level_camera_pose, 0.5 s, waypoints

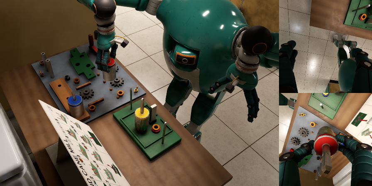R -105 661 781, -1 100 0, -38 0 -93, 43, tips 0 -30 145, 12 30 147, -12 30 147. L 300 623 556, 0 100 0, -70 0 71, 126, tips 0 75 145, 12 -74 147, -12 -74 147. Base. Camera 928, 1 73 69, 100 -2 0
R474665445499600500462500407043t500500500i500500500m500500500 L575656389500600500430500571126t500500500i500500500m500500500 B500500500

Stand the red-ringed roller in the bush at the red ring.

R506663428500600500463500407028t500533487i500475491m500475492
